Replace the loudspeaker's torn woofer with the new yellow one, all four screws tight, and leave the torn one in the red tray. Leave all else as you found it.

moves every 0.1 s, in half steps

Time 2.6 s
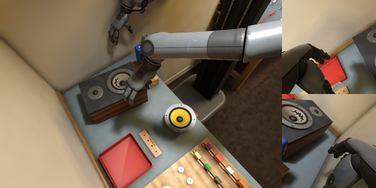C562 R457680440501600500421500438096t517487622i529606624m506607625r482607621e549633505 L483657339501600500579499562096t517513622i529394623m506393625r482393621e577573320

hold
R501492494t500506502i499494501m500494500r501494500
R504480485t500511502i499489501m500488500r501488500
R505462469500498500500t500511501i499489501m500488500r501488500
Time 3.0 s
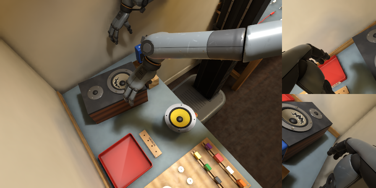C562 R457677438501600500421500438087t517495624i528597625m506599625r483598621e549633504 L483657339501600500579499562096t517513622i529394624m506393625r482393621e577573320

R508442454500496500500t500511500i499488500m500488500r501489500
R508426442500496500500t500509500i500495500m500495500r500495500
R510418437500496500500t500504500i500496500m500495500r500495500
R510420437500496500500t500502500m500499500r500496500
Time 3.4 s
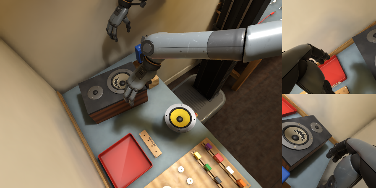C562 R459661426500600500423500436070t517504624i527590625m506591625r484590621e543635499 L483657339501600500579499562096t517513622i529394623m506393625r482393621e577573320

R510424441500496500500t500508500i500496500m500497500
R508438452500496500500t500502500i500498500
R504458467500496500500t500506500i500496500m500497500
R503476481t500514499i499492500m500494499
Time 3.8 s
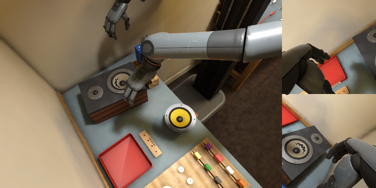C562 R461649416500600500425500434062t517509624i527586625m506588625r484588621e535636493 L483657339501600500579499562096t517513622i529394623m506393625r482393621e577573320

Rt500498500i500499500m500499500
Ri500502500
hold
hold
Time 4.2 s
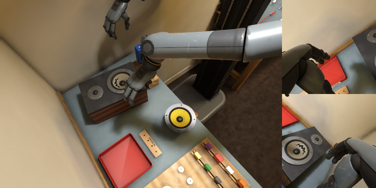C562 R461648416500600500425500434064t517507624i527586625m506587625r484588621e534636492 L483657339501600500579500562096t517513622i529394623m506393625r482393621e577573320

L500500502
L502504510506500501500
L506512525514500500500
L509518541524498500500
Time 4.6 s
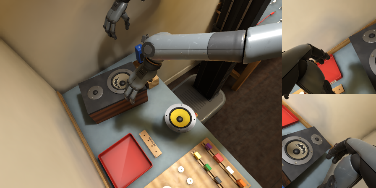C562 R461649416500600500425500434064t517506624i527587625m506587625r484588621e534636492 L484659343501600507579495562096t517513622i529394623m506393625r482393621e577574320

L512522561533496501500
L515520575541494501500e512522498
L515518587551492503500e518526497
L512510595562488504500e520532499
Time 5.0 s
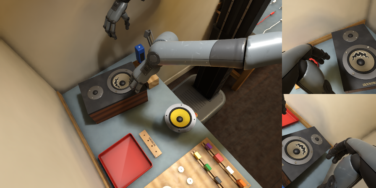C562 R461649416500600500425500434064t517506624i527587625m506587625r484588621e534636492 L487663362498591540575475561096t517513622i529394623m506393625r482393621e580579319

L509498602568484505500e524538500
L505484601572478506500e529546501
L499468589578470507500e533550502
L488454575584462506500e537550504
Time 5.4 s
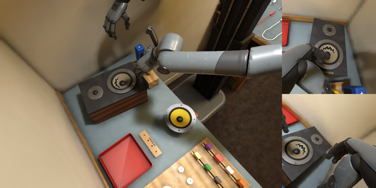C562 R461649416500600500425500434064t517506624i527587625m506587625r484588621e534636492 L487657384484556581566445552096t517513622i529394623m506393625r482393621e586588319

L480444550584456506500e539550505
L473442521586446504500e544552509
L466442490589436501500e547554512
L460430466601426497500e548558520
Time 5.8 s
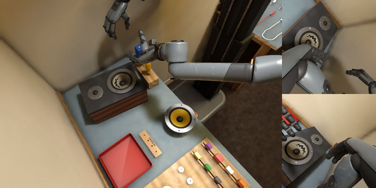C562 R461649416500600500425500434064t517506624i527587625m506587625r484588621e534636492 L478641387445498584548417530096t517513622i529394623m506393625r482393621e594599321

L456414447620418490500e547564528
L463410423641412482500
L479430402652414478500
L499458389658418475500
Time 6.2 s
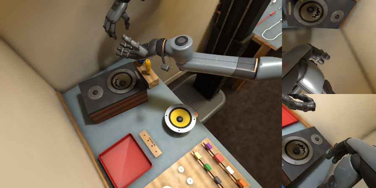C562 R461649416500600500425500434064t517506624i527587625m506587625r484588621e534636492 L470623366408460504535416458096t517513622i529394623m506393625r482393621e604612328

L518490389658424477500
L536516401655430480500e545554551
L551536418649434481500
L559548439641440482500
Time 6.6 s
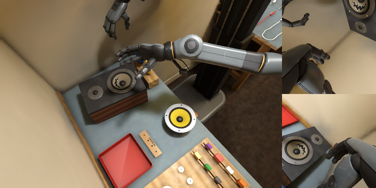C562 R461649416500600500425500434064t517506624i527587625m506587625r484588621e534636492 L479630343422517439559485421096t517513622i529394623m506393625r482393621e614623337

L564554461631444482500
L566550481621450483500
L564546495609454485500e538524544
L560538504595460486500e533518539
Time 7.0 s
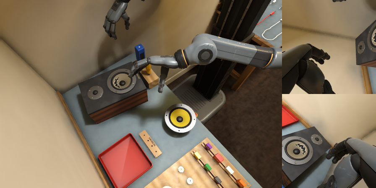C562 R461649416500600500425500434064t517506624i527587625m506587625r484588621e534636492 L492641340447570453582530451096t517513622i529394623m506393625r482393621e623629348

L554530509583464488500e530514535
L545522513569472488500e525510530
L537516514557478490500e519508527
L529510513543482493500e516506522
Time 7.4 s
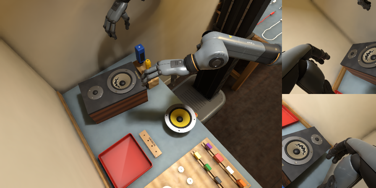C562 R461649416500600500425500434064t517506624i527587625m506587625r484588621e534636492 L503648344462592492592538494096t517513622i529394623m506393625r482393621e629632355

L522506510529486493500
L513502506517492495500
L504500501508498499500
L500500500
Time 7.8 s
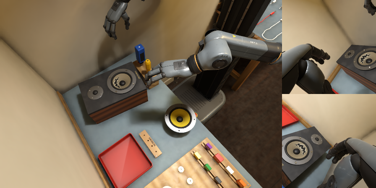C562 R461649416500600500425500434064t517506624i527587625m506587625r484588621e534636492 L506648346465594502593535503096t517513622i529394623m506393625r482393621e631632357

hold
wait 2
B500500503
B500500510
B500500519
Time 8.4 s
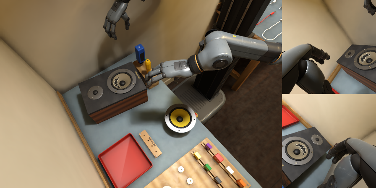C562 R461649415500600500426500433064t517506624i527587625m506587625r484588621e533636492 L507648345465594501593535504096t517513622i529394623m506393625r482393621e632632357

B500500528
L504500497 B500500536
R502500498 B500500543
R502500498 B500500550
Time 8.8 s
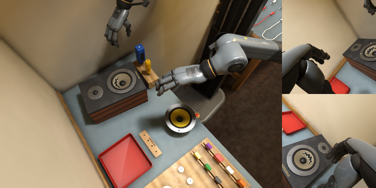C562 R464649401500600500433500426064t517506624i527587625m506587625r484588621e528636485 L517648336465594497593535513096t517513622i529394623m506393625r482393621e640632361

R502498498 B500500556
B500500562
L502500500 B500500567
R502500500 L502500498500498500500 B500500571
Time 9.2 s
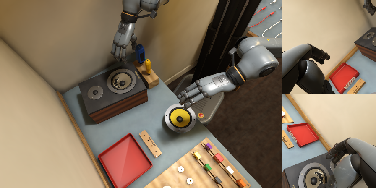C562 R474648377500600500448500415064t517506624i527587625m506587625r484588621e521636472 L538648323466594491589535530096t517513622i529394623m506393625r482393621e654632371

B500500575
R502500500 B500500578
B500500582
B500500583
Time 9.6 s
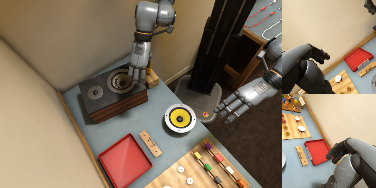C562 R492649351500600500469500405064t517506624i527587625m506587625r484588621e516636453 L566648313469594483579535551096t517513622i529394623m506393625r482393621e668632387

L502500502 B500500583
B500500582
B500500581
B500500579
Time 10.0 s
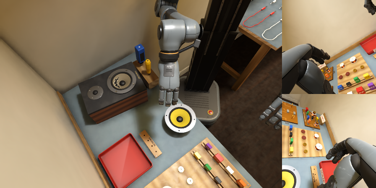C562 R517649328500600500494500400064t517506624i527587625m506587625r484588621e515636433 L599648310474594476564535569096t517513622i529394623m506393625r482393621e679632407

B500500577
B500500573
B500500568
L498500500 B500500562
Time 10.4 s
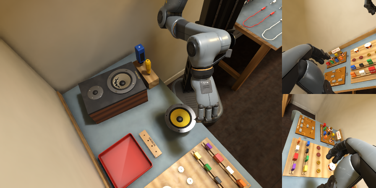C562 R544649313500600500516500401064t517506624i527587625m506587625r484588621e518636416 L628648314480594471547535581096t517513622i529394623m506393625r482393621e684632427

B500500556
R498500500 B500500549
B500500543
R498500500 B500500536
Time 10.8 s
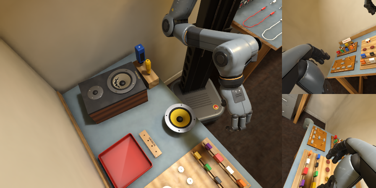C562 R564649307500600500531500405064t517506624i527587625m506587625r484588621e523636404 L647648321485594468534535587096t517513622i529394623m506393625r482393621e685632441

R498500500 B500500528
L498498498 B500500520
R498500500 B500500511
R496500501 L496500499500502500500 B502500504
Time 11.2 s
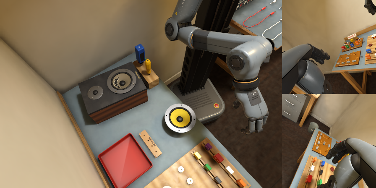C562 R573649305500600500537500407064t517506624i527587625m506587625r484588621e525636399 L654648324487593467528535589096t517513622i529394623m506393625r482393621e685632446

B509500500
B522500499
B535500499
B546500499
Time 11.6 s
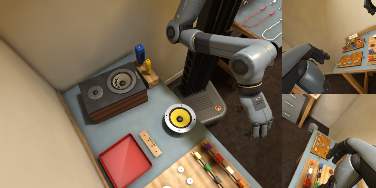C562 R575648299500600499537499407064t517506624i527587625m506587625r484588621e528636391 L656647317487593466529536589096t517513622i529394623m506393625r482393621e688632438

B554500500
B559500500
B562500500
B561500500
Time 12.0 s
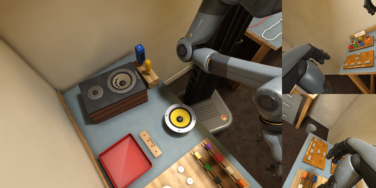C562 R584649273500600500537500407064t517506624i527587625m506587625r484588621e536636367 L665648292487594467528535589096t517513622i529394623m506393625r482393621e696632414

B555500500
B546500500
L501498504 B536500500
B524500500
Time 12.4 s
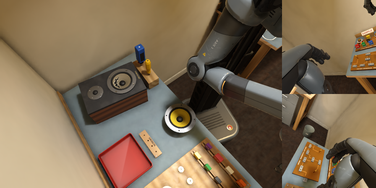C562 R591649252500600501537501407064t517506624i527587625m506587625r484588621e543636347 L672649271487594468529535589096t517513622i529394623m506393625r482393621e703632394

B510500500
B502500498
B499500492
B499500485
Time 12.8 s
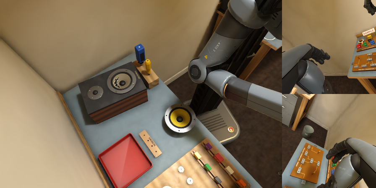C562 R590648251500600500537500407064t517506624i527587625m506587625r484588621e544636345 L672648270487593467529535589096t517513622i529394623m506393625r482393621e704632391

B500500477
L499502492 B500500472
R499502496 B500500465
B500500460
